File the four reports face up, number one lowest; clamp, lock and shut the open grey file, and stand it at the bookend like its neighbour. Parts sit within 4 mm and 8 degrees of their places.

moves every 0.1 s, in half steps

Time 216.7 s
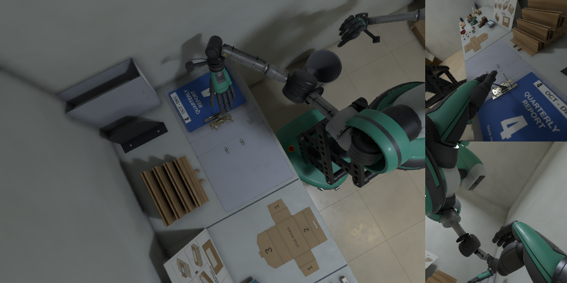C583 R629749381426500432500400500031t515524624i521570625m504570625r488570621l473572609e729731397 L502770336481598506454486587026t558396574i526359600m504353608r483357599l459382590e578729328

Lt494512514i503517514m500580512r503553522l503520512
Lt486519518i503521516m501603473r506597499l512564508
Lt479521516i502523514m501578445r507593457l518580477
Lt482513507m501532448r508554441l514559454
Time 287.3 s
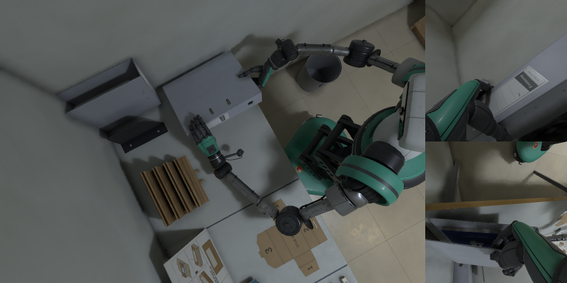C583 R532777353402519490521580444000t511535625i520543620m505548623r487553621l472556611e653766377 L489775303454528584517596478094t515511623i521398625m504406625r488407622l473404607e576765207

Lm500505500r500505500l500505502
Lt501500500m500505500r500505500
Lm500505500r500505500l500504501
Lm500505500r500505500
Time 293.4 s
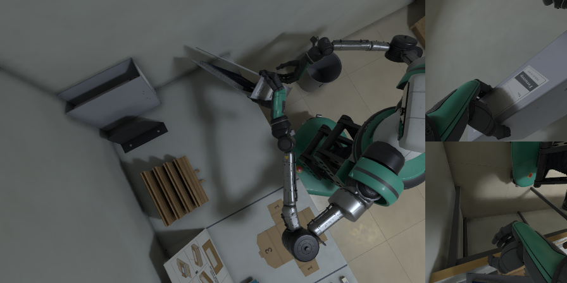C583 R580806372402519490521580444024t515527624i521566625m504567626r487567622l472569609e704776387 L542719328426528561452541423072t516499625i521406628m505418626r487412622l473412609e574729195

L582452562476488518500r500504500
L578450564478488520500
L574452568478488520500r499500500e449452618
L564454570478486518500r500496500e461438626
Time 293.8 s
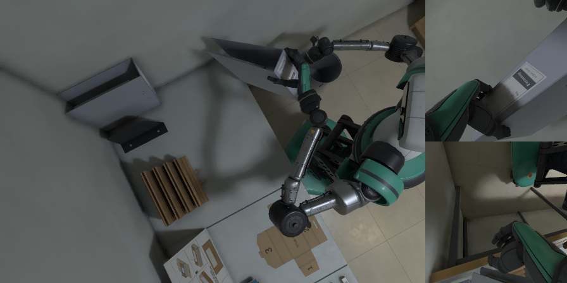C583 R580806372402519490521580444024t515527624i521566625m504567626r487567622l472569609e704776387 L557711342417528548456520412072t516499625i521406628m506418626r487414622l473412609e562722216

L548458574474484516500
L528464568476480514500r500498500l499497499
L504468556482474512500m499517496r500507500
L480474538488470510500
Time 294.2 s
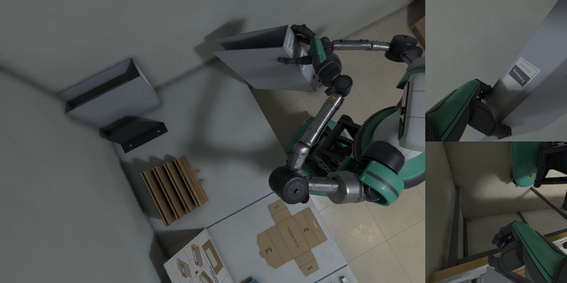C583 R580806372402519490521580444024t515527624i521566625m504567626r487567622l472569609e704776387 L561705355409529528471502404073t519499625i521406627m506418626r487415622l473410608e560709243

L460480522494466506500r500503500
L444488512498464504500r500495500
L434492508500464504500
L428494508502464504500e510492538
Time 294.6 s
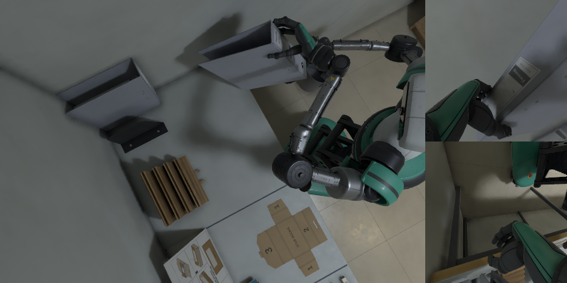C583 R580806372402519490521580444024t515527624i521566625m504567626r487567622l472569609e704776387 L548704357404529503497500400073t518499625i521406628m506418626r487411622l473410608e562705254

L420494512500464504500t493448493i500523502r500505500e512492540
L414492512500464504500r501508500e514492542
L406492512500464502500r500506500e516496548
L402490509500464502500t493448492m499518495r500496500e518500550
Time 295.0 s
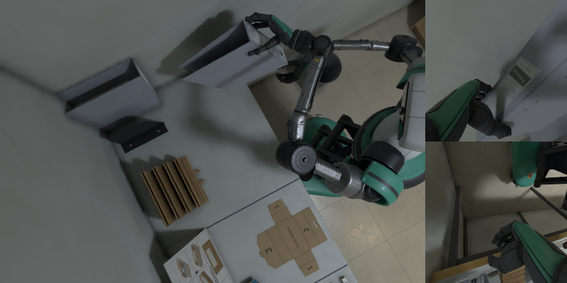C583 R580806372402519490521580444024t515527624i521566625m504567626r487567622l472569609e704776387 L528704359407529477524500403072t518499626i521407628m506417626r488415622l473410608e565704264

L400494507498464504500e522504556
L410494504498470504500e522504550
L430494502498478504500t492448492i500522501r500503500e520506544
L456490500500486504500m499518496r500508500e516502530
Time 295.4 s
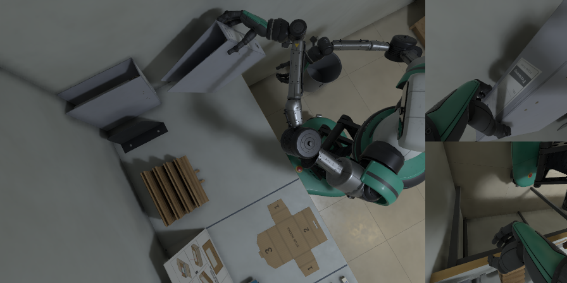C583 R580806372402519490521580444024t515527624i521566625m504567626r487567622l472569609e704776387 L511705360414528458544500410072t517498626i522406627m506417626r487413622l473410608e570705275

L482492500r500506500e508500516
Li500524501r500496500e502498502
hold
hold
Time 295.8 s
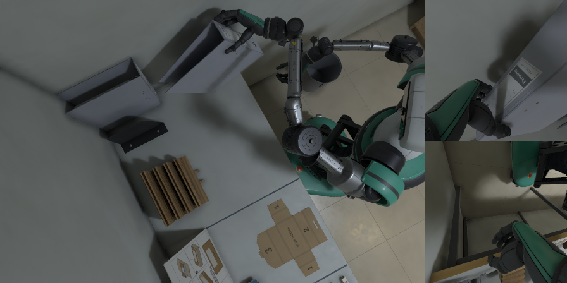C583 R580806372402519490521580444024t515527624i521566625m504567626r487567622l472569609e704776387 L509704360414528457545501411073t517498626i523405627m506417626r487411622l473410608e571705277

Lr500506500
hold
L504494498496500502500
R502496500 Lr500496500
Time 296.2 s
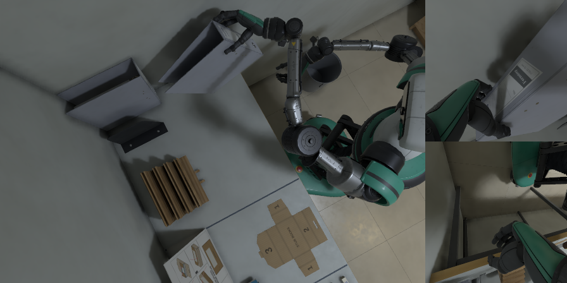C583 R580806372402519490521580444024t515527624i521566625m504567626r487567622l472569609e704776387 L509705360414528457545500411073t516498626i523405627m506417626r487415622l473410608e570706277

hold
hold
Lr501507499
hold
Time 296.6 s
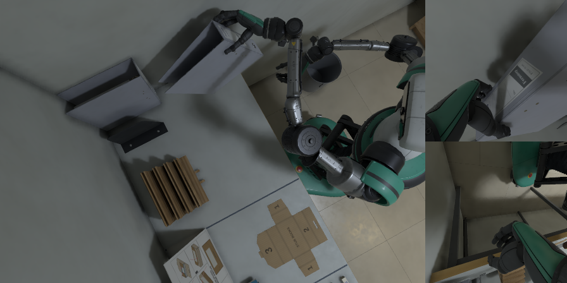C583 R580806372402519490521580444024t515527624i521566625m504567626r487567622l472569609e704776387 L509705360414528457545500411073t516498626i523405627m506417626r488414622l473410608e571706277

L496494494t495449493r500505500
L484496488i498524501r500495500
L470498480498502502500
L460502476
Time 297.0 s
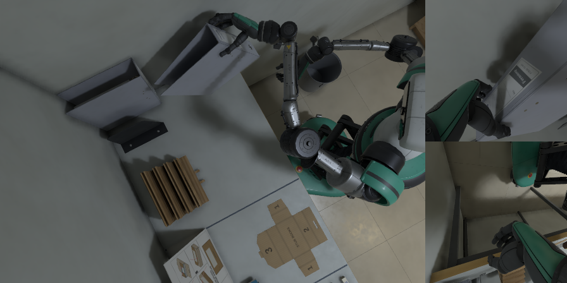C583 R580806372402519490521580444024t515527624i521566625m504567626r487567622l472569609e704776387 L504705357414527458544501410073t516499626i522405627m506417626r488411622l473410608e569706275

L456502472498502504500r500508500
L456502472498502504500
L456500474498504504500e488502474
L458502476r500495500
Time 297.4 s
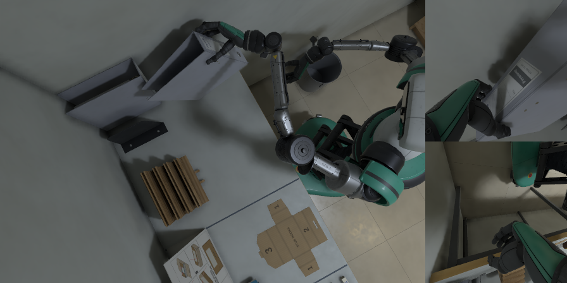C583 R580806372402519490521580444024t515527624i521566625m504567626r487567622l472569609e704776387 L493707352413526459543501410073t517499626i522405627m506417626r488415622l473410608e566708270

L476506484496502506500
L498512494494502510500
L526516510492502514500r500507500
L546516520492500516500
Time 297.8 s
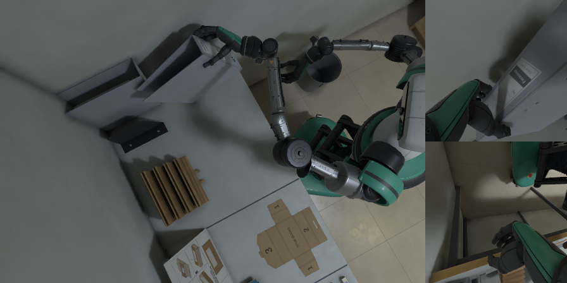C583 R580806372402519490521580444024t515527624i521566625m504567626r487567622l472569609e704776387 L493711352411519460541502409073t517499626i522405627m506417626r488414622l473410608e564710268

L556518526490500518500
L556520526488500518500r500495500
L556524526488500518500
L554528526490500520500e508508524
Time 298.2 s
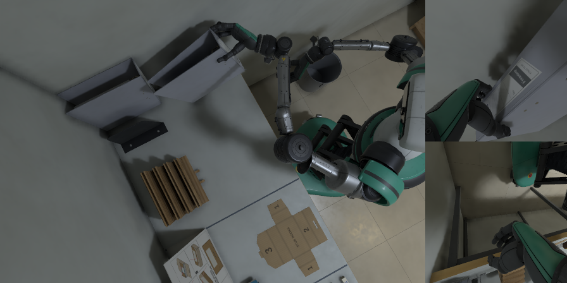C583 R580806372402519490521580444024t515527624i521566625m504567626r487567622l472569609e704776387 L505716358409505459541501409073t516499626i522405627m506417626r488411622l473410608e565712271

L552530524488500520500r500507499e510506526
L550532524488500518500e512506528
L550530524488500518500
L550532522490498520500r500495500
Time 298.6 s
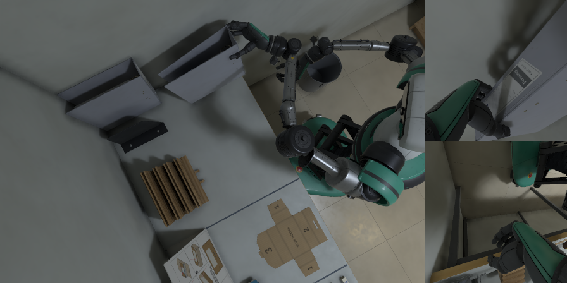C583 R580806372402519490521580444024t515527624i521566625m504567626r487567622l472569609e704776387 L516723363409490459541500409073t516499625i522405627m505417626r487415621l473410608e567714277

L548532522490498518500
L544530520490500518500
L540530518490500518500t497449493r500506500
L538530518490500516500
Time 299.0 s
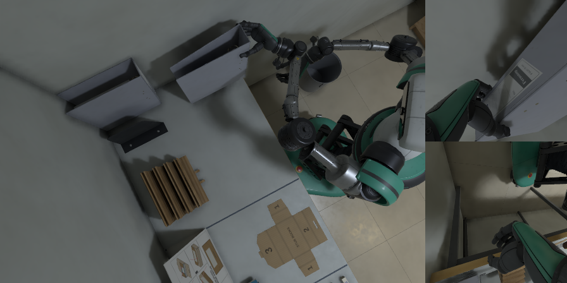C583 R580806372402519490521580444024t515527624i521566625m504567626r487567622l472569609e704776387 L525730368411477460541500409073t516499625i522405627m506417626r488413621l473410608e571718283

L532524514492500514500r500508500
L524516510494500510500r500496500
L514506504496500506500
hold
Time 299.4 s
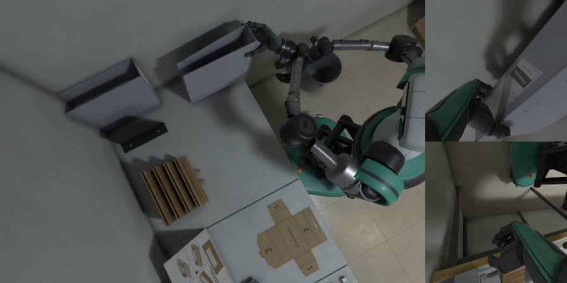C583 R580806372402519490521580444024t515527624i521566625m504567626r487567622l472569609e704776387 L529734370413471461541500409073t516498625i522405627m506417626r487411622l473410608e573721287

Lr500505500
Lr500508500
hold
L490496492r500496500
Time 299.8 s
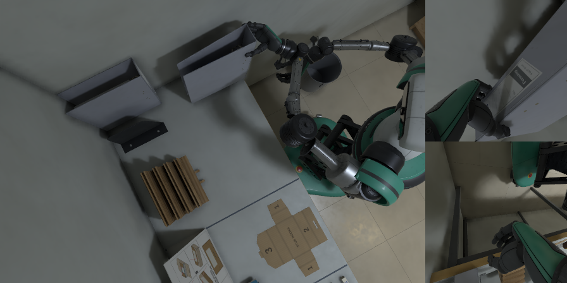C583 R580806372402519490521580444024t515527624i521566625m504567626r487567622l472569609e704776387 L529734370412471461541499409073t516499625i522405627m506417626r487415622l473410608e573721287

L476496486e492492488
L460496476e486490480
L450496468t498449493r500505500
L444496464r500508500
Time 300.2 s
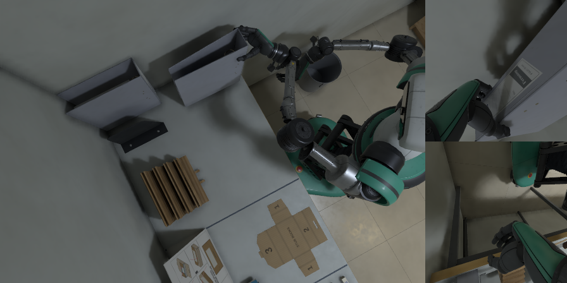C583 R580806372402519490521580444024t515527624i521566625m504567626r487567622l472569609e704776387 L521734365412471461541499409073t516499625i522405627m506417626r487413622l473410608e570720283

L442498464498502502500
L442498466i499525501r500496500
L444498468
L454498472e488494474
